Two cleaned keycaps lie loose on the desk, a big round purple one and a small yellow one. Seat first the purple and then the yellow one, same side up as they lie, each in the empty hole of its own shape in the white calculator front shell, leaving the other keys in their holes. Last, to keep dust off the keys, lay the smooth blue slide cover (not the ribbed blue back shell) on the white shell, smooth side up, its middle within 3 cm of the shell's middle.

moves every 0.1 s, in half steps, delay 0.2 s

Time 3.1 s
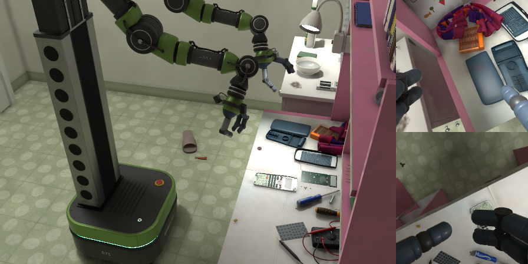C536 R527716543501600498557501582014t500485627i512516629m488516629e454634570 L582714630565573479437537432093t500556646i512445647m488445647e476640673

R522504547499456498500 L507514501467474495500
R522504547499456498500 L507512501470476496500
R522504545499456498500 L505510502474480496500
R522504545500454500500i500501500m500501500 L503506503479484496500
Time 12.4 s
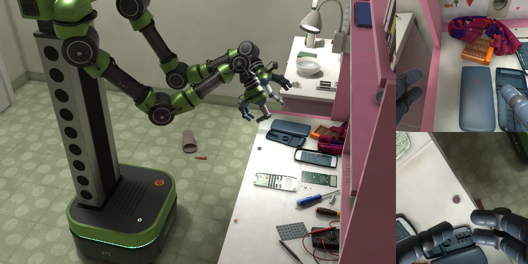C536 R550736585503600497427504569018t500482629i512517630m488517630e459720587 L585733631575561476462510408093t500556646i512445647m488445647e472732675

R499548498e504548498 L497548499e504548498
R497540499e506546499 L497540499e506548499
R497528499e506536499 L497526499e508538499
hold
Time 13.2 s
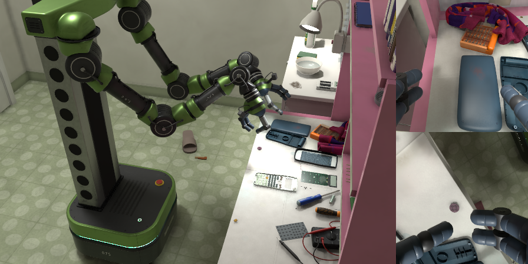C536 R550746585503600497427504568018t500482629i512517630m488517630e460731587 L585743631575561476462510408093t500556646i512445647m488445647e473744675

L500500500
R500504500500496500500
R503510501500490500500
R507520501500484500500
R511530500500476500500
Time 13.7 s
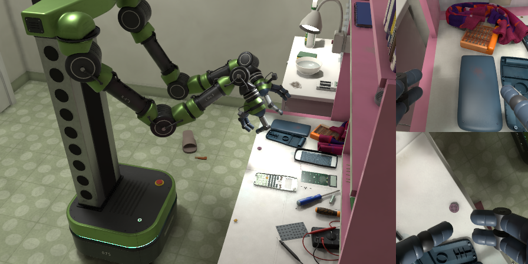C536 R550747585503600497426504567018t500482629i512517630m488517630e459732587 L585743631575561476462510408093t500556646i512445647m488445647e473744675

R513536501502472499500
R515540500502468499500
R515540500500470500500
R513538501500472500500
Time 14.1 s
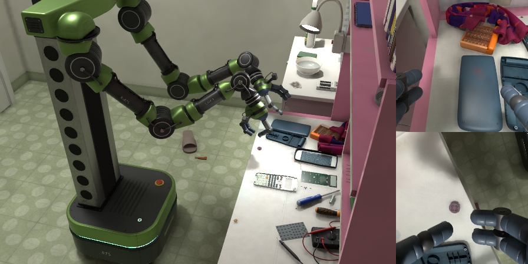C536 R553753586503600498416504554018t500482629i512517630m488517630e458733585 L585743631575561476462510408093t500556646i512445647m488445647e473744675

R512532502500474500500
R510526502502478499500
R507520501502482499500
R506518499502486499500
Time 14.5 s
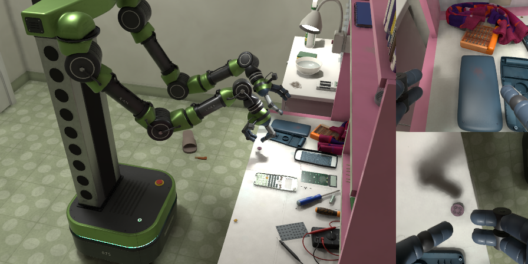C536 R555759586503600498408503539018t500482629i512517630m488517630e457734584 L585743631575561476462510408093t500556646i512445647m488445647e473744675

R504512498500490500500
R502506499
hold
hold
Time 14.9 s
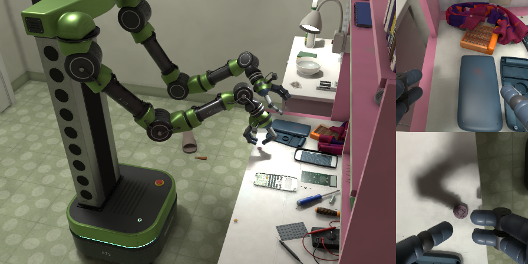C536 R556762586503600499406503533018t500482629i512517630m488517630e457734584 L585743631575561476462510408093t500556646i512445647m488445647e473744675

hold
R497506499
R497514499501500497500
R499520498
R499518498
R500516500
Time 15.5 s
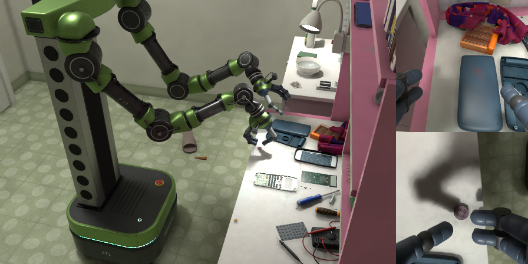C536 R556764586503600499406503533018t500482629i512517630m488517630e456735583 L585743631575561476462510408093t500556646i512445647m488445647e473744675

R498512501
R498508501
R497504499
hold
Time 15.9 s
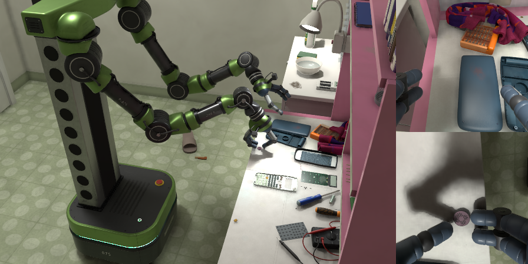C536 R556767586504600499406504533018t500482629i512517630m488517630e455735583 L585743631575561476462510408093t500556646i512445647m488445647e473744675

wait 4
R500498500
hold
hold
hold
Rt500504500i500496500m500496500
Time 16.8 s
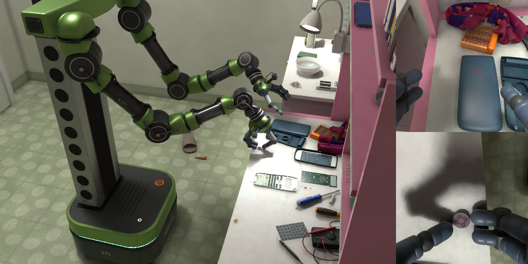C536 R557767586504600499406504533018t500482629i512517630m488517630e455735583 L585743631575561476462510408093t500556646i512445647m488445647e473744675

Rt500505500i500495500m500495500
Rt500505500
Rt500505500i500495500m500495500
Rt500501500i500499500m500499500
Rt500501500i500499500m500499500
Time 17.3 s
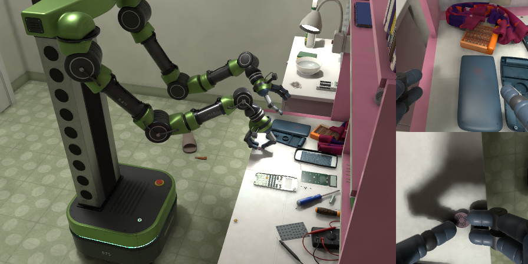C536 R557767586504600499406504533008t500487629i512512630m488512630e455735583 L585743631575561476462510408093t500556646i512445647m488445647e473744675

Rt500501499i500498499m500499499
hold
Rm500499500
hold
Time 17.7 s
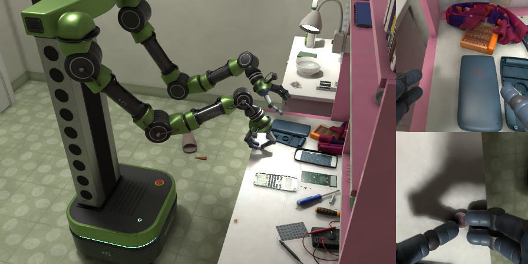C536 R557767586504600499406504533006t500488629i512512631m488511630e455735583 L585743631575561476462510408093t500556646i512445647m488445647e473744675

hold
R498496501
R498490501
R498484501
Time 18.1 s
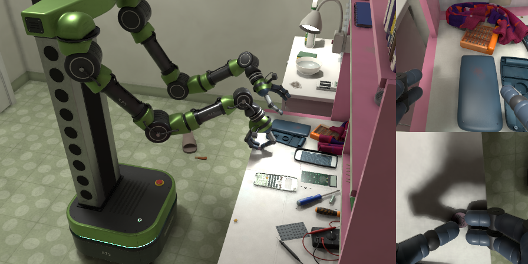C536 R557767586504600499406504533006t500488629i512512630m488511630e455735583 L585743631575561476462510408093t500556646i512445647m488445647e473744675

R499480498
R497480499
R497480499
hold
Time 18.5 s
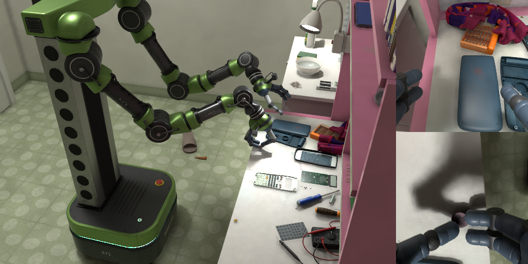C536 R557764586504600499406504533006t500488629i512512630m488511630e456735583 L585743631576561476462510408093t500556646i512445647m488445647e473744675

hold
hold
R504488483500502500500
R508478462501504502500
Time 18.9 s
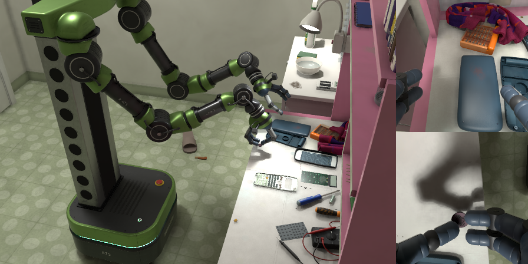C536 R557763586504600499406504533006t500488629i512512630m488511630e456735583 L585743631575561476462510408093t500556646i512445647m488445647e473744675

R515472435502508504500
R519474418502510504500
R524482403502512504500
R525490396502512504500
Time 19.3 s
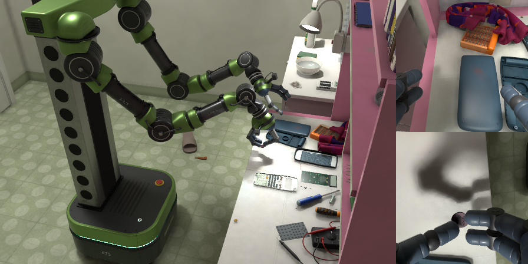C536 R559759577502600500407502537006t500488629i512512630m488511630e460732580 L585743631576561476462510408093t500556646i512445647m488445647e473744675

R525496391502512504500
R524496394502512504500
R523496397502512504500
R524498403502512504500
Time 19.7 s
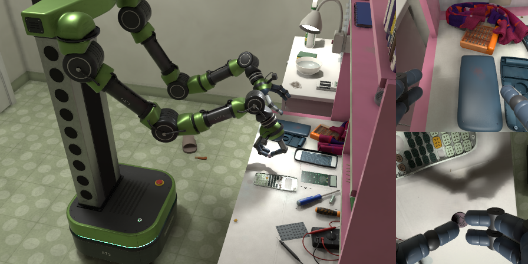C536 R564758556499600501410498544006t500488629i512512630m488511630e466726572 L585743631575561476462510408093t500556646i512445647m488445647e473744675

R519502413502512504500
R516508426501510502500
R511514445499508503500
R507520460498506501500
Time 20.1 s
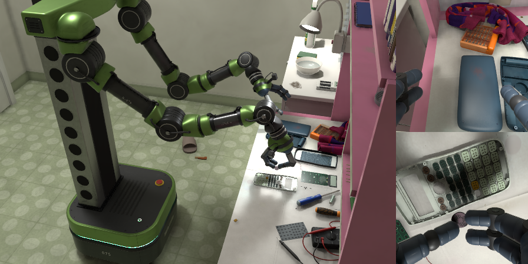C536 R568759542496600503413496550006t500488629i512512630m488511630e471719564 L585743631575561476462510408093t500556646i512445647m488445647e472744675

R505522476500504500500
R504520483500504500500
R501510491
hold
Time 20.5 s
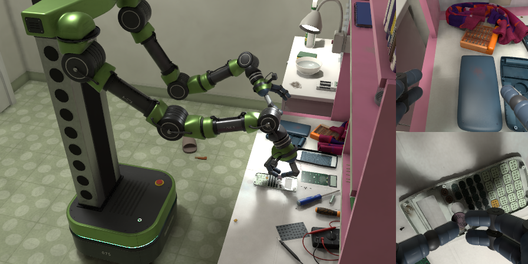C536 R569763536495600503415495553006t500488629i512512630m488511630e472716562 L585743631576561476462510408093t500556646i512445647m488445647e472744675

R497500499
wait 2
R498504501
R498508501
R496512502
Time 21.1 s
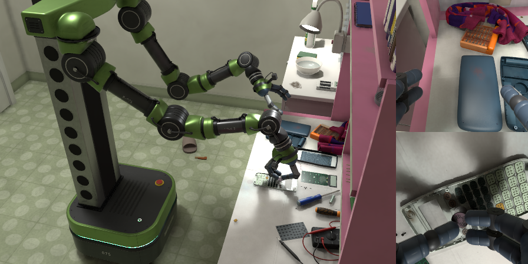C536 R569763535496600502415495553006t500488629i512512630m488511630e473716561 L585743631576561476462510408093t500556646i512445647m488445647e472744675

R496510500
R496508500
R497506499
hold
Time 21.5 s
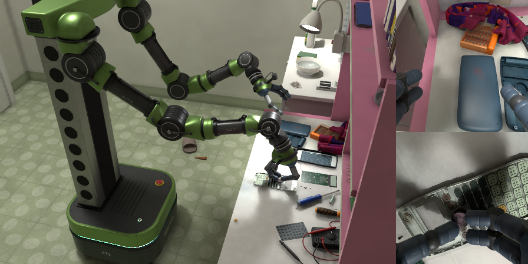C536 R569765535495600502415495553006t500488629i512512630m488511630e472717561 L585743631576561476462510408093t500556646i512445647m488445647e472744675

R498502501
hold
hold
hold
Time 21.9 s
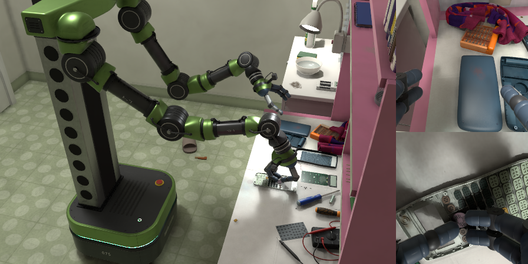C536 R569766535496600502415495553005t500489629i512512630m488511630e472717561 L585743631576561476462510408093t500556646i512445647m488445647e472744675

hold
hold
R498500501
hold
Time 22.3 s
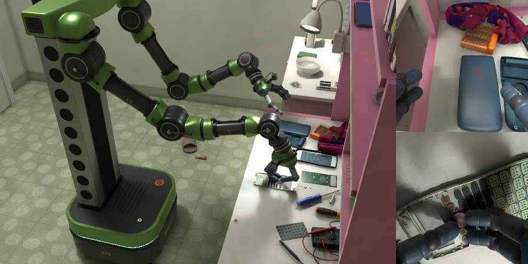C536 R569766535496600502415495553006t500488629i512512630m488511630e472717561 L585743631576561476462510408093t500556646i512445647m488445647e472744675

hold
Ri500499500
Ri500499500
Rt500498500i500502500m500502500
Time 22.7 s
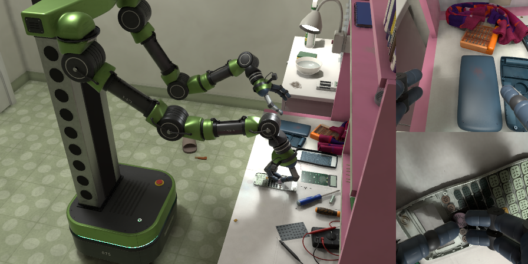C536 R569766535496600502415495553005t500489628i512512631m488511630e472717561 L585743631576561476462510408093t500556646i512445647m488445647e472744675

Rt500497500i500503500m500503500
Rt500495500i500505500m500505500
Rt500494501m500505500
Ri500503500m500504500
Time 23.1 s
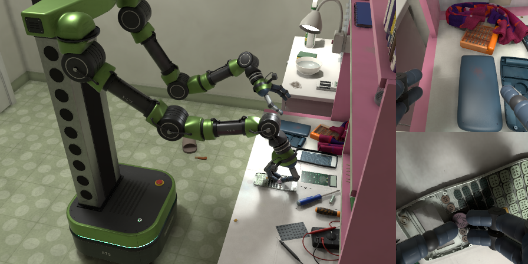C536 R569767536495600502415495553012t500485628i512515631m488514630e472717561 L585743631575561476462510408093t500556646i512445647m488445647e472744675

hold
R498496501
R498490501
R498484501
R498476501
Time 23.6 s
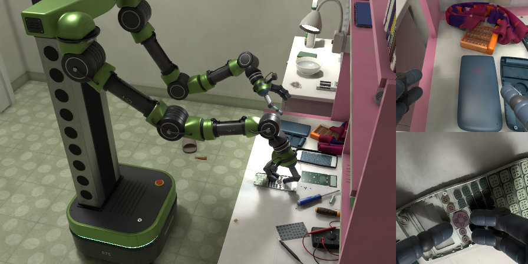C536 R569767536495600502415495553018t500482629i512517631m488517630e472717561 L585743631576561476462510408093t500556646i512445647m488445647e472744675

R497472499
R496468500
R496474500
R498484501
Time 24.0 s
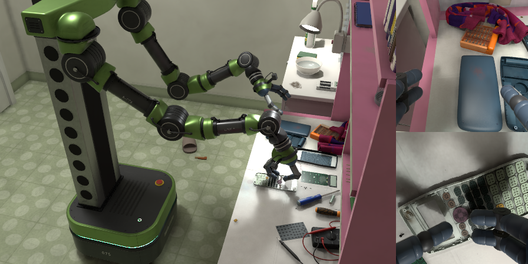C536 R569763536496600502415495553018t500482629i512517631m488517630e472716561 L585743631576561476462510408093t500556646i512445647m488445647e472744675

hold
hold
R498498501
hold
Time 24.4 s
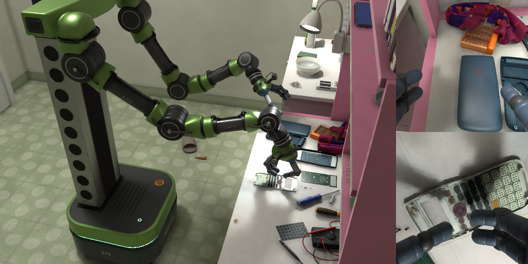C536 R569760536496600502415495553018t500482629i512517631m488517630e473716561 L585743631576561476462510408093t500556646i512445647m488445647e472744675

hold
hold
R497496499
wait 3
R492504508503500501500
R489508516503500503500
R485512520504500505500
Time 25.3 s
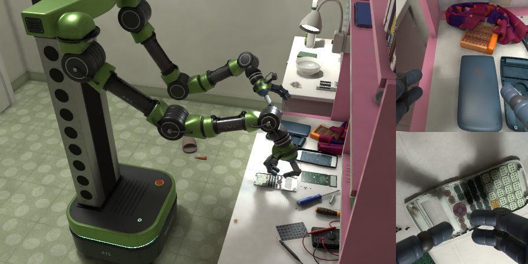C536 R568760536495600503415494553018t500482629i512517631m488517630e473716561 L585743631576561476462510408093t500556646i512445647m488445647e472744675

R486510519504500505500
R486510517504500505500
R488508514
R491510510
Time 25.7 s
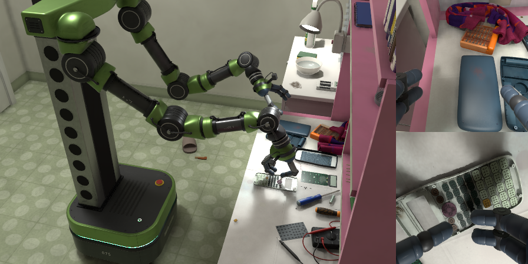C536 R567762539493600505416491553018t500482629i512517631m488517630e472718562 L585743631576561476462510408093t500556646i512445647m488445647e472744675

R493512505501500502500
R496512502
R497508499
R499504498
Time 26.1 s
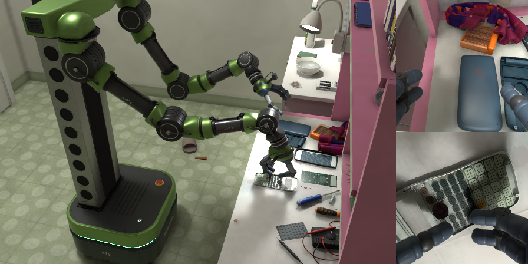C536 R566765540491599506416489553018t500482629i512517631m488517630e471718563 L585743631576561476462510408093t500556646i512445647m488445647e472744675

R497502497
R496500495
R496498495
R498498494
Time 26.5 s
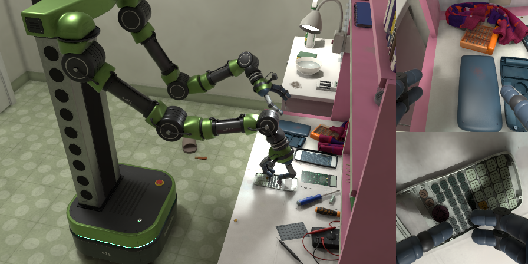C536 R565765540491599506416489553018t500482629i512517631m488517630e471718563 L585743631576561476462510408093t500556646i512445647m488445647e472744675

R498498494
R495498493
R495498493
R496494495
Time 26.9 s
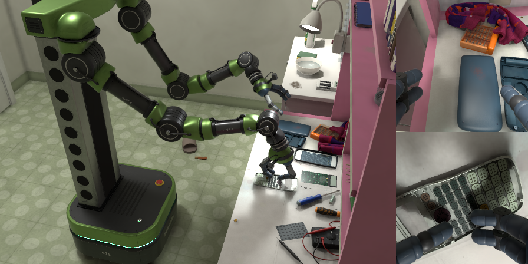C536 R565765539491599506416489553018t500482629i512517631m488517630e471718562 L585743631575561476462510408093t500556646i512445647m488445647e472744675

R498488496
R507478495
R513472490
R518472486
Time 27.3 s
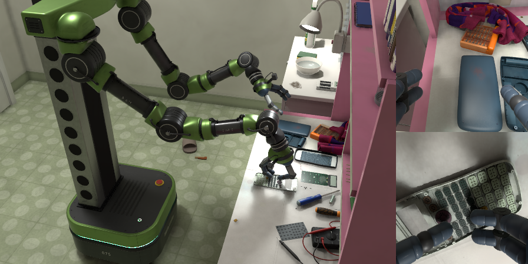C536 R566763538491599506416489553018t500482629i512517631m488517630e471718562 L585743631576561476462510408093t500556646i512445647m488445647e472744675

R520478485
R515486489
hold
hold
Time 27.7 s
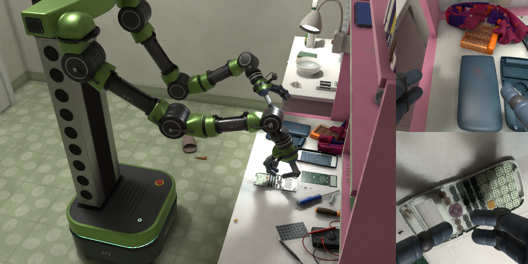C536 R569760535491599506416489553018t500482629i512517631m488517630e475712560 L585743631576561476462510408093t500556646i512445647m488445647e472744675

hold
R486494488499508498500
R472488475497514499500t500501500i500499500m500499500
R455482456495524498500t500502500i500498500
R443480444495530498500t500501500
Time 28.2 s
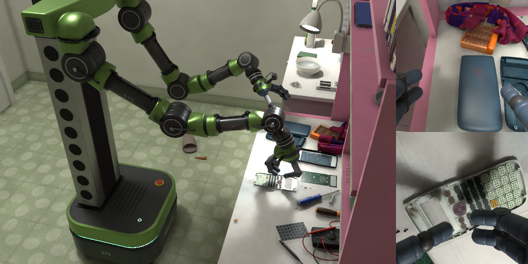C536 R568759534492599506417490555018t500482629i512517631m488517630e474714559 L585743631575561476462510408093t500556646i512445647m488445647e472744675

R434480433493536499500t500501500m500499500
R429484426493538499500
R425490421492540497500
R422496420494540496500
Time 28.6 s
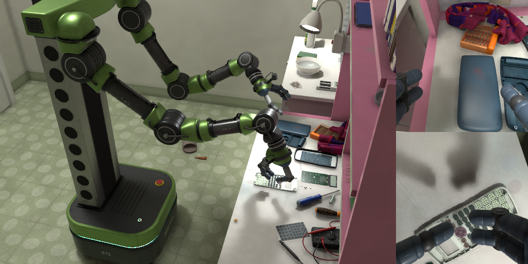C536 R559756524494600504429493570016t500483629i512515631m488516630e467721557 L585743631575561476462510408093t500556646i512445647m488445647e472744675

R420498421494542496500
R423500422495542498500
R426500425495540498500
R430502428495536498500
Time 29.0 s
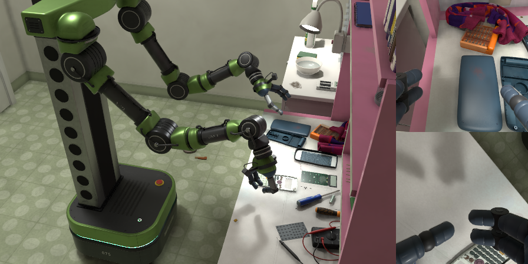C536 R545756510498600501448498586015t500483629i512515631m488516630e460728553 L585743631575561476462510408093t500556646i512445647m488445647e472744675

R438508437495532498500
R447516447495530498500
R458522457497526497500
R465524465497522497500
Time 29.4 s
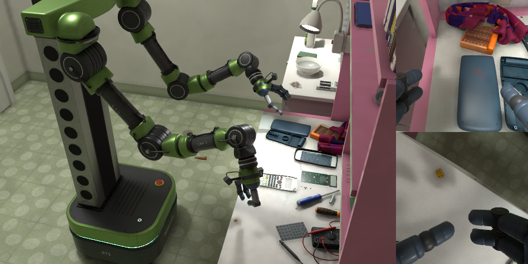C536 R533757497499600499469501595015t500483629i512515631m488516630e454731550 L585743631576561476462510408093t500556646i512445647m488445647e473744675

R471522473497518497500
R478518479497514499500
R486512487
R493504494
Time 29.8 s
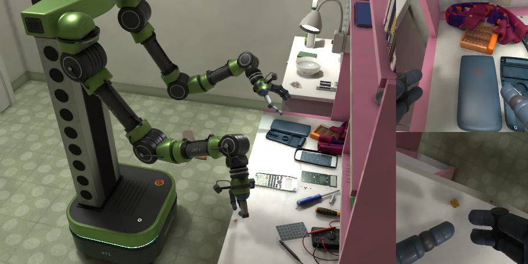C536 R527761491501600497482503598015t500483629i512515631m488516630e451733549 L585743631576561476462510408093t500556646i512445647m488445647e473744675

hold
hold
hold
hold
R498506501
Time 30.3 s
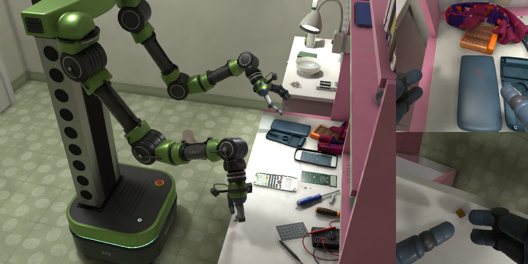C536 R526762490501600497484503599015t500483629i512515631m488516630e451733548 L585743631576561476462510408093t500556646i512445647m488445647e473744675

R500512500
R500518500500502500500
R501516502
R501514502
R500510500
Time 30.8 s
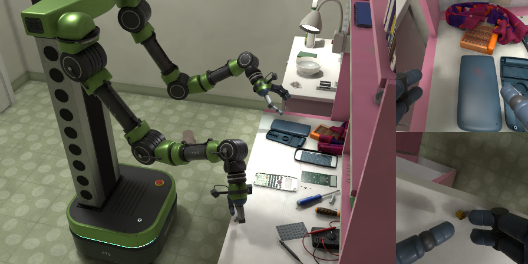C536 R526765490500600497485503599015t500483629i512515631m488516630e450734549 L585743631576561476462510408093t500556646i512445647m488445647e473744675

R500506500
R498504501
hold
hold
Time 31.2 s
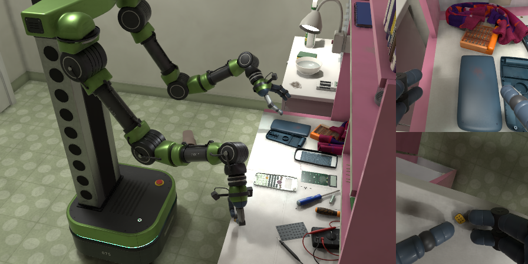C536 R527767490501600497485503599015t500483629i512515631m488516630e450734549 L585743631576561476462510408093t500556646i512445647m488445647e473744675

hold
Rt500504501i500496500m500496501
Ri500495500
Rt500505500i500495500m500495500
Rt500505500i500495500m500494500
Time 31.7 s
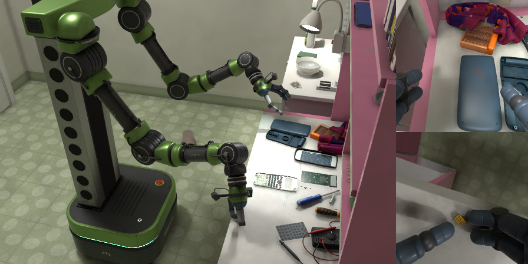C536 R527767490501600497485503599010t500486630i512513631m488513631e450734549 L585743631576561476462510408093t500556646i512445647m488445647e473744675

Rt500505500i500495500m500494500
Rt500505500i500495500m500495500
Rt500501499i500499499m500499499
Rt500501499i500499499m500499499
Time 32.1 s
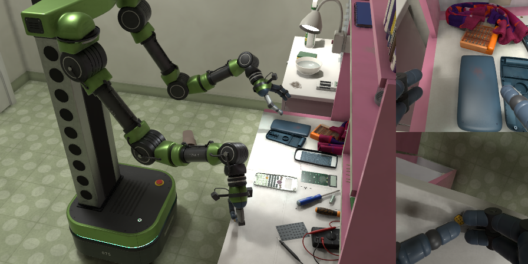C536 R527767490501600497485503599000t500491630i512508631m488508631e450734549 L585743631576561476462510408093t500556646i512445647m488445647e473744675

Rt500502499i500498499m500499499
hold
hold
R498494501
